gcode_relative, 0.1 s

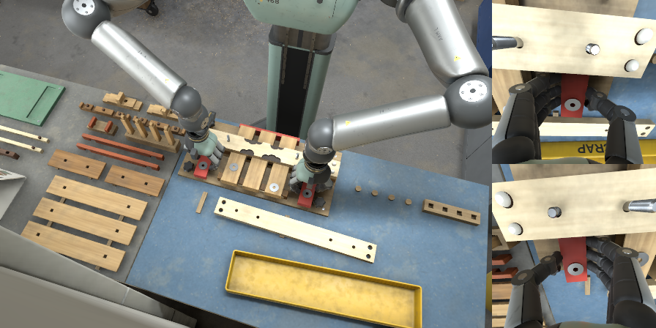R 437 -176 41, -1 0 -100, 0 100 0, 35, tips 0 -27 144, 23 25 147, 0 26 146, -23 26 147. L 439 151 40, 0 1 -100, 1 100 1, 35, tips 0 26 145, 23 -26 147, 0 -26 146, -23 -26 146. Base. Camera 898 126 1064, -42 -15 -90, -29 96 -3

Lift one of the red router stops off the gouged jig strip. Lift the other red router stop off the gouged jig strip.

T1 G91 G1 X-0.1 Y-1.0 Z-3.8 A0.4 B0.2 C0.0 S20.1
T2 G91 G1 X0.5 Y0.1 Z-3.2 A0.0 B0.0 C0.0 S20.3
